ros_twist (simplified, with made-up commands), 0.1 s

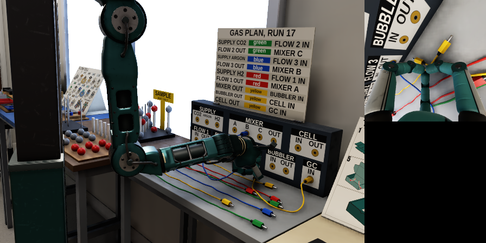R 533 91 36, 56 31 -77, -67 -37 -64, 4, tips 0 -10 136, 9 5 137, -9 5 136. Base. Camera -50 -882 456, 31 93 -22, 95 -31 3

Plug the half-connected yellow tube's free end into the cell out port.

twist: {linear: {x: -0.036, y: -0.043, z: 0.022}, angular: {x: 0.00, y: 0.00, z: 0.00}}
gripper: {position: 0.004}
thumb: {thumb_x: 0.000, thumb_y: 0.000, thumb_z: 0.000}
index: {index_x: 0.000, index_y: 0.000, index_z: 0.000}
middle: {middle_x: 0.000, middle_y: 0.000, middle_z: 0.000}
cmd_vel: {linear: {x: 0.000, y: 0.000}, angular: {z: 0.00}}
